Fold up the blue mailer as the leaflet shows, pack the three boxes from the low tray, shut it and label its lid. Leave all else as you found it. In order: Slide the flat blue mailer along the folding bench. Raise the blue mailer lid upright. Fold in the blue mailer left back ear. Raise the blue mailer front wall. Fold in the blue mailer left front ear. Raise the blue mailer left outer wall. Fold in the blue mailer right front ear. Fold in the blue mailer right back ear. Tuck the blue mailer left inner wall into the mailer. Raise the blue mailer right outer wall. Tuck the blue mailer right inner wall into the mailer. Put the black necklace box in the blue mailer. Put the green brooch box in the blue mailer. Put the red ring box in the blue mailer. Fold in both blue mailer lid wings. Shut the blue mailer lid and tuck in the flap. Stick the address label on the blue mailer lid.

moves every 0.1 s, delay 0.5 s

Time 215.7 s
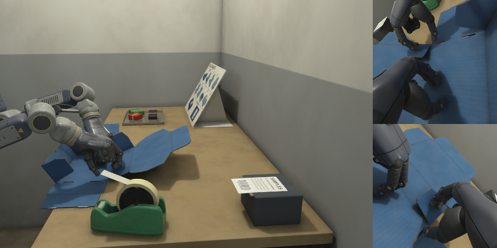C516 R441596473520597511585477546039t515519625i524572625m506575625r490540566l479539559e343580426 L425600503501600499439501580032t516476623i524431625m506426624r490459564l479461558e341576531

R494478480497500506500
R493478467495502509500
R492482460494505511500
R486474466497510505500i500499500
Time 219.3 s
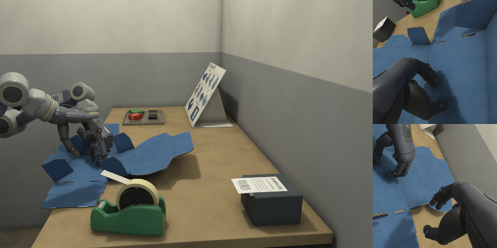C516 R431574459530595498563481575040t515519624i524574626m506574625r490540566l479539559e346577419 L425600503501600499439501580032t516476623i523431625m506427624r490459564l479461558e341576531

R505502507494484496500
R505502507494484496500
R504502507495484496500
R504503506495484497500
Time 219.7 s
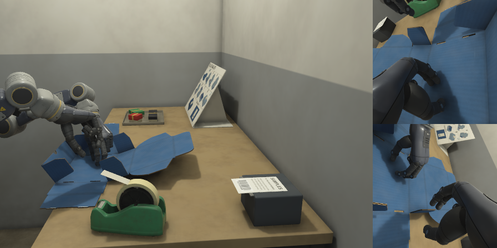C516 R433575462536593499541485590040t515519624i524574626m506574625r490540566l479539559e349575417 L425600503501600499439501580032t516476623i523431625m506427624r490459564l479461558e341576531

R506505506495485497500
R507509505496488497500
R510516504497493499500
R513522502
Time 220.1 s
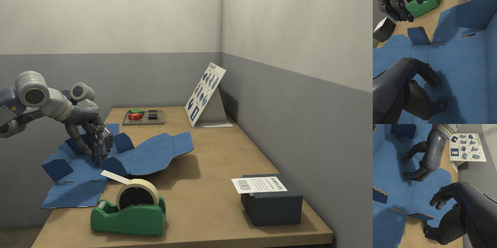C516 R435575465542591500516492598040t515519624i524574626m506574625r490540566l479539559e354572416 L425600503501600499439501580032t516476623i524431624m506427624r490459564l479461558e341576531

R513524502500500500500
R512523501
R507514501
hold
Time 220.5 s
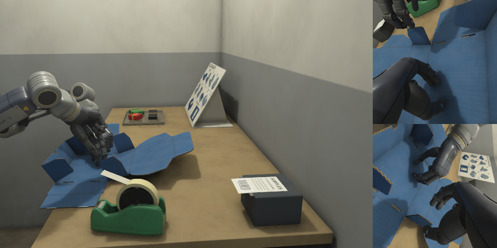C516 R437578467547588504494499600040t515519624i524574626m506574625r490540566l479539559e358569415 L425600503501600499439501580032t516476623i524431624m506427624r490459564l479461558e341576531

hold
R501500500
Rt500503501i500495500m500496500
Rt500504501m500495500
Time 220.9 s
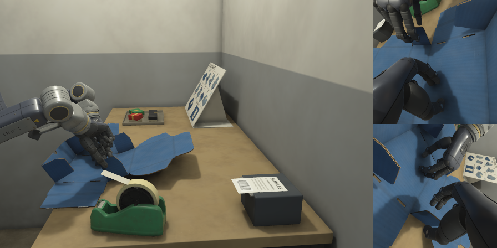C516 R443587468546589504492500600040t515519624i524574626m506574625r490540566l479539559e358568417 L425600503501600499439501580032t516476623i524431624m506427624r490459564l479461558e341576531

Rt500504500i500494500m500495500
Rt500505500i500494500m500495500
R501501501t500505500i500494500m500495500
Ri500494500m500495500
Rt500505500i500494500m500495500
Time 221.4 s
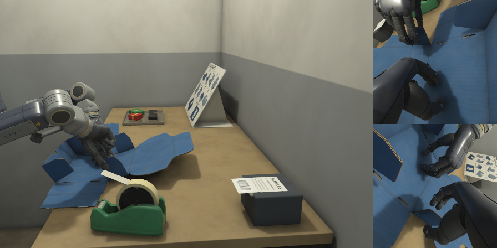C516 R443588468547588504492500600039t515520624i524573626m506574625r490540566l479539559e358569417 L425600503501600499439501580032t516476623i524431624m506427624r490459564l479461558e341576531

Rt500505500i500494500m500495500
Rt500505500i500494500m500495500
Rt499505500i500494500m500495500
Rt499505500i500494500m500495500
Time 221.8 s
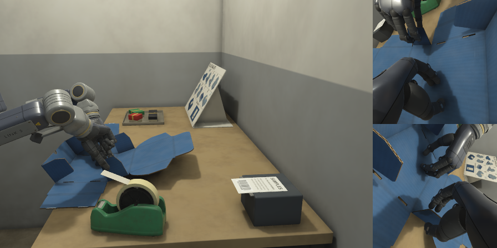C516 R443588468547588504492500600026t515525625i524565626m506567625r490540566l479539559e358569417 L425600503501600499439501580032t516476623i524431624m506427624r490459564l479461558e341576531

Rt500505500i500494500m500495500
Rt500506500m500494500
Rt500506500m500494500
Rt501509497i498493498m500497498
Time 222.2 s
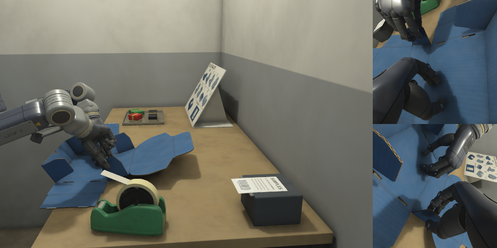C516 R443588468547588504492500600013t516531625i524558626m506561625r490540566l479539559e358569417 L425600503501600499439501580032t516476623i524431624m506427624r490459564l479461558e341576531

Rt503525488i496485493m499491493r500500498l500500498
Rt506539477i493478488m498484488r500500497l501500497
Rt506541474i492476487m498483488
Rt506541475m498483490r500500497l501501497
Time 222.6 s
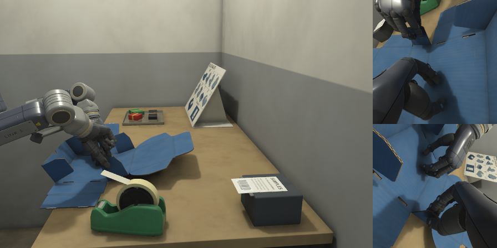C516 R443588468547588504492500600002t515536625i524552626m506555626r490540566l479539559e358569417 L425600503501600499439501580032t516476623i524431624m506427624r490459564l479461558e341576531

Ri491475487r500500497
Rl500500498
Rr500500497l500500498
hold
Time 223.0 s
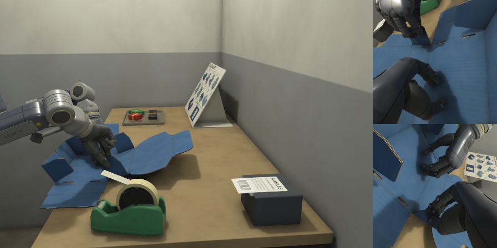C516 R443588468547588504492500600000t516539624i526551626m506551623r490540564l479539558e358569417 L425600503501600499439501580032t516476623i524431624m506427624r490459564l479461558e341576531

Rt506540475r500501497l500501498
hold
hold
Rr499501499l500501499
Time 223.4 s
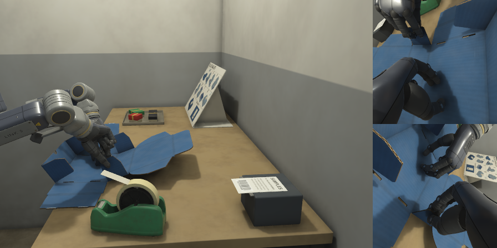C516 R443588468546588504492500600000t515540624i525551626m506551624r490540560l479540554e358569417 L425600503501600499439501580032t516476623i524431625m506427624r490459564l479461558e341576531

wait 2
Rm498484490r500501499l500501499
R500500500
R494500501500501500500
R487500502500502500500
R484502503500504500500
R484503505500507500500
R484506507499510501500m498485492
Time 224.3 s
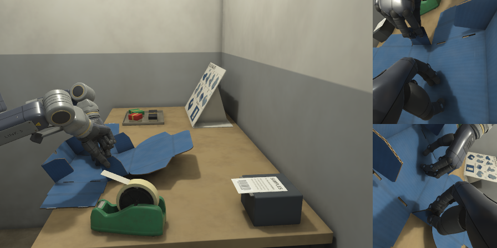C516 R443588468546588504492500600000t515540624i525551626m506551624r490542557l478542551e358569417 L425600503501600499439501580032t516476623i524431625m506427624r490459564l479461558e341576531

R484508509499514502500
R485510510500516502500
R487511510500516502500
R489512510500517502500
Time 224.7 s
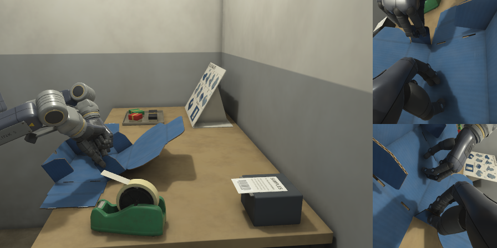C516 R439588468548588503496499600000t515539624i524551626m507551623r490542556l478542551e354572417 L425600503501600499439501580032t516476623i524431624m506427624r490459564l479461558e341576531

R491513510500517503500
R492513509500514503500t511541475
R494512508500511502500
R495510506500507502500
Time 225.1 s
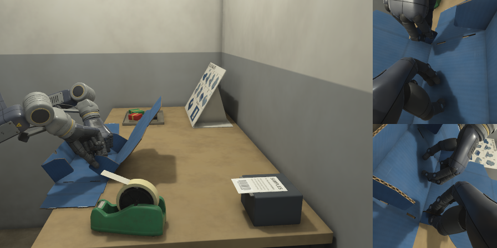C516 R434590471548587493516500599000t512539624i524549625m506551623r490542556l478542551e346577420 L425600503501600499439501580032t516476623i524431624m506427624r490459564l479461558e341576531

Rt513541475
hold
hold
R497510503t514541475i492476487m498483491
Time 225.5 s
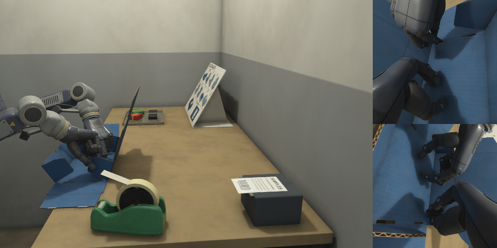C516 R431593473545587482539499592000t510540623i524549625m506552624r490542556l478542551e341581424 L425600503501600499439501580032t516476623i524431624m506427624r490459564l479461558e341576531

R497517503
R497523502
R499525501
R501521500t513541474i492474485m498485492
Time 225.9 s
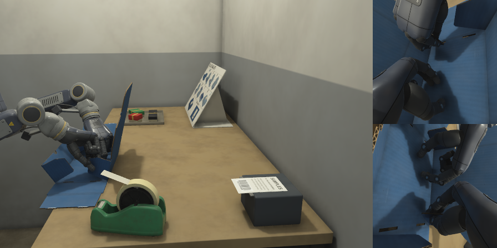C516 R430594474544587479545499589000t510540623i524549625m506552624r490542556l478542551e339581425 L425600503501600499439501580032t516476623i524431624m506427624r490459564l479461558e341576531

R501521499t509541475i493477488m498483490
R501522499 L498520502
R501523499 L498521502
R501523499
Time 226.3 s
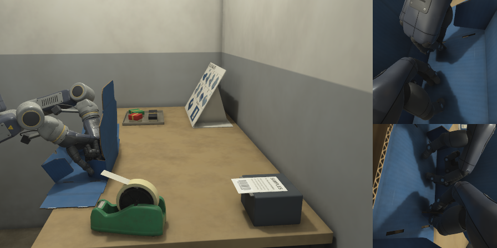C516 R429597475545587479545498589000t512539624i524550626m506551623r490542556l478542551e337582425 L425600503501600499439501579032t515475623i523430625m506426625r490459564l479461558e341576531

hold
R502523499
L499522501
hold
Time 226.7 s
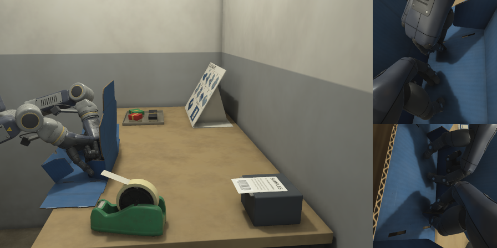C516 R429598475546586479545497589000t511539623i523550626m506550622r490542556l478542551e336582425 L425600503502600499439502579031t515474623i523430625m506426625r490459564l479461558e340576531

hold
R502524499 L499506501t500507502i501495501m500498501r500500501
R501525499 L499490501t500514502i501488501m500492501l500500501
R501525498 L500468500500500501500t500520501i501483500m500485500
L500452501499498499500t500518500i500484500m500484500r500500501l500500501
L497455503497494497500
L495463505495490494500i500495500
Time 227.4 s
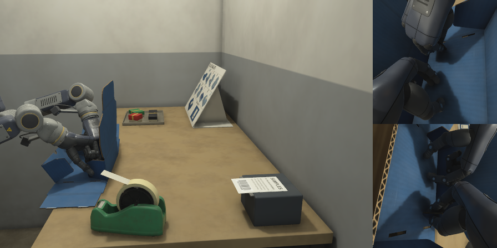C516 R429598475546586479545497589000t511539623i523549625m506550622r490542556l478542551e336582425 L425600503502600499439502579031t515474623i523430625m506426625r490459564l479461558e340576531

L494472507494487492500
L494478507493486492500
L493481507493487492500
L493482506493487491500
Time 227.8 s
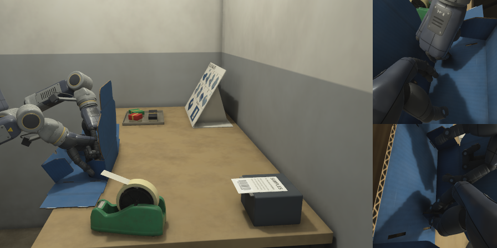C516 R430598475546586479545497589000t511538624i523549625m506549621r490542556l478542551e336583425 L423588504501600499438501579066t515493625i524413626m506412625r490459565l479461559e344574531

L493482506493486491500
L494481507494486492500
L498482506494487492500
L505485503494489493500
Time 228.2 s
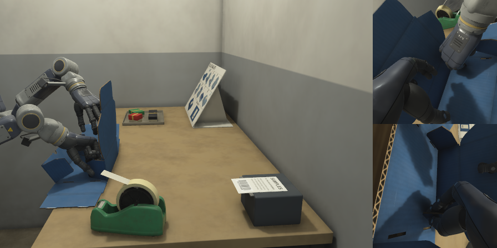C516 R430598475546586479545497589000t511538624i523549625m506549621r490542556l478542551e336582425 L420573506514599492426516565076t515499624i524408626m507408625r490459566l479461559e339577531

L518492500496493496500
L530498496499497498500
L535501494
L534502494500500500500
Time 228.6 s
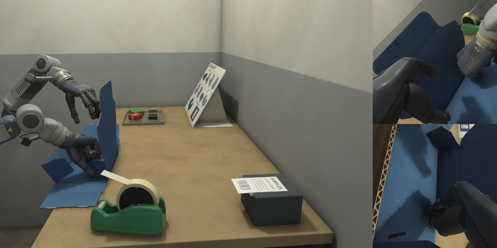C516 R430598475546586479545497589000t511538624i523549625m506549621r490542556l478542551e336582425 L417564509530594486417533546076t515499624i524408626m507408625r490459566l479461559e331581531

L533502495
L528502497e515491494
L507501507
L484500517m500496500
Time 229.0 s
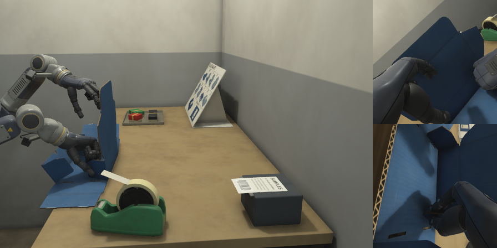C516 R430598475546586479545497589000t511538624i523549625m506549621r490542556l478542551e336582425 L423559509539591485416542534076t515499624i524408626m507408625r490459566l479461559e332580530

L470499526m499497500
L463499531
L461499532499500501500
L462501533498499503500m500501500
